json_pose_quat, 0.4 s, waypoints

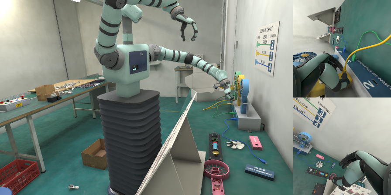R 431 -52 513, 0 0 -100, 99 -15 0, 35, tips 12 15 104, 18 63 106, 4 63 105. L 590 339 105, 55 10 -83, -18 98 0, 3, tips 16 -28 91, 16 -48 92, 6 -38 53. Base. Camera 761 -918 485, -55 79 -27, 83 55 -7
{"right": {"position": [0.431, -0.052, 0.513], "rotation": [0.000, 0.757, 0.654, -0.003], "gripper": 0.035, "thumb": [0.012, 0.015, 0.104], "index": [0.018, 0.063, 0.106], "middle": [0.004, 0.063, 0.105]}, "left": {"position": [0.590, 0.339, 0.105], "rotation": [0.293, -0.086, 0.952, 0.028], "gripper": 0.003, "thumb": [0.016, -0.028, 0.091], "index": [0.016, -0.048, 0.092], "middle": [0.006, -0.038, 0.053]}, "base": [0.000, 0.000, 0.000]}

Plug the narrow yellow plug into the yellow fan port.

{"right": {"index": [0.018, 0.062, 0.106]}, "left": {"position": [0.592, 0.341, 0.104], "rotation": [0.320, -0.082, 0.943, 0.045], "gripper": 0.000, "thumb": [0.019, -0.048, 0.079], "index": [0.019, -0.030, 0.079]}}
